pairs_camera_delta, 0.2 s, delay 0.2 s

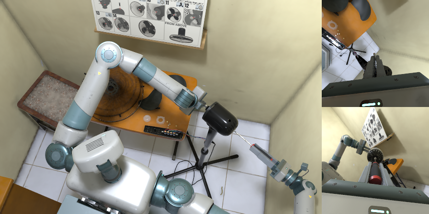R 416 182 1305, -69 -63 36, 55 -13 82, 30. L 200 -16 1421, 41 8 91, 60 -77 -20, 7. Base. Camera 2259, -3 -44 -90

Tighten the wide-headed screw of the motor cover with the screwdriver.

R: position x=-3 y=-3 z=+2 rotation rx=-41.0 ry=-37.1 rz=+21.7 grip=-30 | L: position x=+0 y=-1 z=+0 rotation rx=+0.1 ry=+0.1 rz=-0.1 grip=-7 | base forward=+0 left=+0 turn_left=+0.0
